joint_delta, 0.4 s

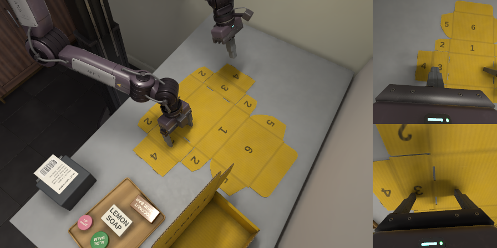R joints 3 9 -25 81 -11 -67 36, 470 -119 17, 23 0 -97, 0 100 0, 100. L joints -14 11 -8 116 -15 -75 28, 450 191 158, 43 -1 -90, 0 -100 1, 0. Torso joints 938. Base. Camera 760 -434 834, -32 38 -87, 76 65 1

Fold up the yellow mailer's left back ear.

R502496503482496502498500 L538487507444493508490501 T499 B500500500
